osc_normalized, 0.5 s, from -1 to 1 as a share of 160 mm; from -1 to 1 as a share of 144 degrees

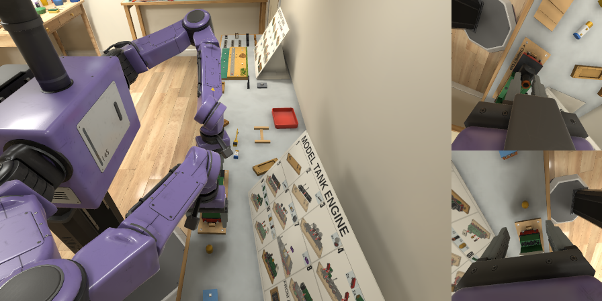R 387 -131 104, 0 0 -100, -100 -3 0, 76. L 382 73 100, 0 0 -100, 92 39 0, 26. Base. Camera 479 -485 701, -8 72 -69, 100 7 -3

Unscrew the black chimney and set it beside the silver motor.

[0.000, 0.000, 0.000, 0.000, 0.000, 0.000, -0.61, 0.000, 0.000, 0.000, 0.000, 0.000, 0.098, 1.00, 0.000, 0.000, 0.000]
